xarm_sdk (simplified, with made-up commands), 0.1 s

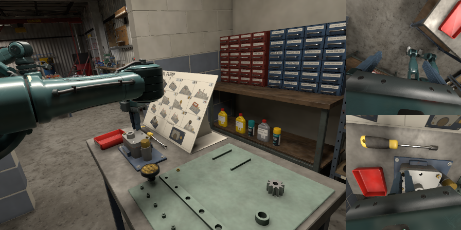R 522 -49 82, 0 0 -100, -8 -100 0, 9. L 336 319 214, 0 0 -100, 0 -100 0, 110. Base. Camera 11 -631 376, 75 57 -33, 58 -81 -10
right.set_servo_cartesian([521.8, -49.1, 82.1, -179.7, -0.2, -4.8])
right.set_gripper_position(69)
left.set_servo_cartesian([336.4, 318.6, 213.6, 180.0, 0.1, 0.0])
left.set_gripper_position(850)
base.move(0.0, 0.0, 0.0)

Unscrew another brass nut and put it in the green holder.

right.set_servo_cartesian([521.9, -49.1, 80.8, -179.7, -0.2, 23.7])
right.set_gripper_position(0)
left.set_servo_cartesian([336.8, 318.5, 213.5, 180.0, 0.1, 0.0])
